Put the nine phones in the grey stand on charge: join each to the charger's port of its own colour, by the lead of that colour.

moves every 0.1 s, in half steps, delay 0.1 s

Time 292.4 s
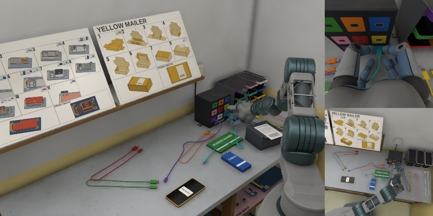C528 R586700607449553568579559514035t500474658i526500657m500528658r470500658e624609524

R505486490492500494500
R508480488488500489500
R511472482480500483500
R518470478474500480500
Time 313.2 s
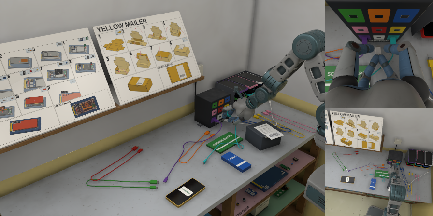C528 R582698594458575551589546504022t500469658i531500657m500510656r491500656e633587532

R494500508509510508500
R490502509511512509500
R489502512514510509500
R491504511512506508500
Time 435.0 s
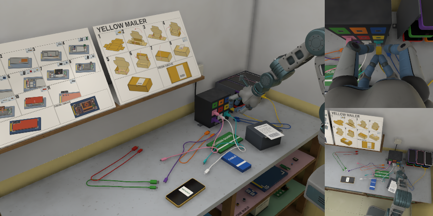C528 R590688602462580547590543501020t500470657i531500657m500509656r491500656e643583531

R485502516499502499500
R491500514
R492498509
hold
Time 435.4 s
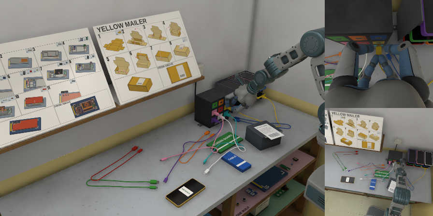C528 R587688605464581546591541499020t500470657i531500657m500509656r491500656e640585533

R498500504
hold
hold
hold
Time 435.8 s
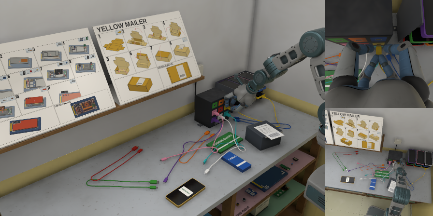C528 R587688606464581546591541499020t500470657i531500657m500509656r491500656e640585533

hold
hold
R499500501
R497500503
R496500504
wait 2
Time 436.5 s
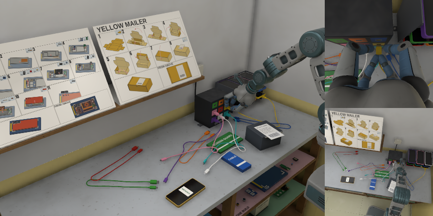C528 R586688606464581546591541499020t500470657i531500657m500509656r491500656e639585534

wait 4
R497500503504500504500
R497500503509500508500
R497500503512498511500
R496500504515498511500
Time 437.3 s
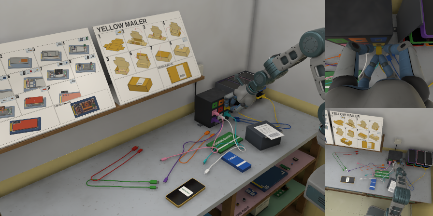C528 R586689606462579548590543500020t500470657i531500657m500509656r491500656e640585533

R497500505515498511500
R497500505512498511500
R494498508
R491498511504498504500
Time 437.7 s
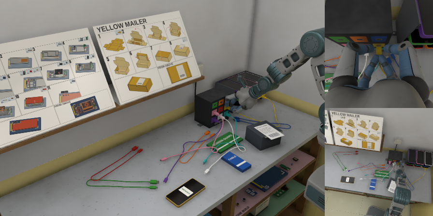C528 R586689606456572554587549505020t500470657i531500657m500509656r491500656e641585534

R488498513
R486498515
R486496515
R487498512
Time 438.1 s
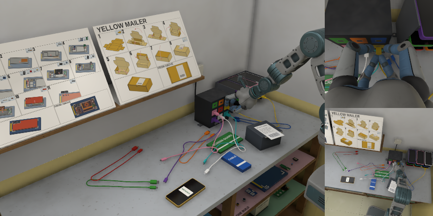C528 R586689607455571555586550506020t500470657i531500657m500509656r490500656e641586535

hold
hold
hold
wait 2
R491498508t500505500i495500500m500519501r481500501
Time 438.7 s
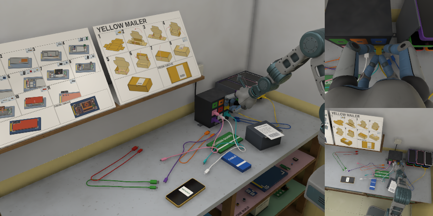C528 R586689607455571554587550506021t500470657i531500657m500509656r490500656e640586535

R496498504m500523501r478500501
R499502499t500504500m500524501r476500501
R506502492m500511501r490500501
Rm500499501r501500501
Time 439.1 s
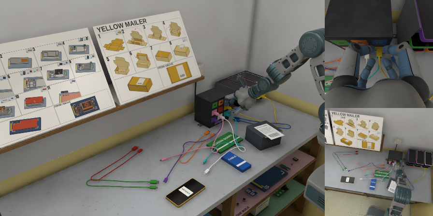C528 R585689607455570555586550507037t500474657i526500657m500531657r470500657e640586535

R503500497m500494500r505500500
R503500497r505500500
R505496493m500497500
R508490491497500497500
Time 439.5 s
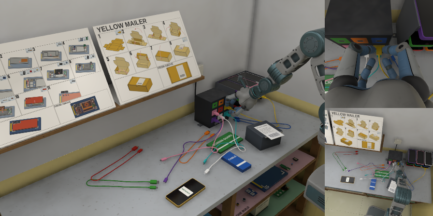C528 R586688607455570555586551507033t500474657i526500657m500527657r473500657e641586535

R511488488496500496500
R518486478
R523488472
R517492480
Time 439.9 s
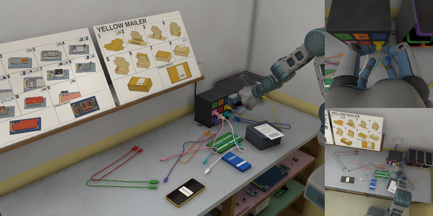C528 R589686603456572554587549506032t500474657i526500657m500526658r474500657e643583531

hold
hold
hold
R512480495500498500500
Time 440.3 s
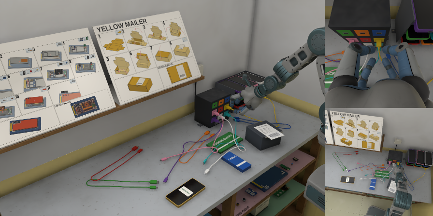C528 R590685601456572554587549506032t500474657i526500657m500526658r474500657e645582529

R524466494499494499500
R545478508499482499500
R561504529499470501500
R574518544499464501500
